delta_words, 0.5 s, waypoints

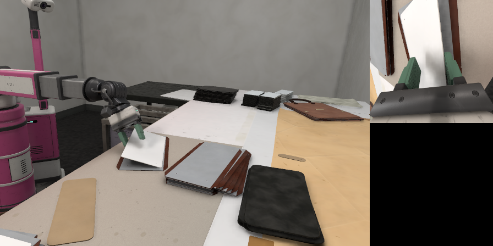R -159 331 862, 44 79 -43, -88 47 -3, 47. Camera 377, 1 29 96, 100 -4 0

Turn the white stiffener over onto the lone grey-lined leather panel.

R left 3 down 19 tipleft 21
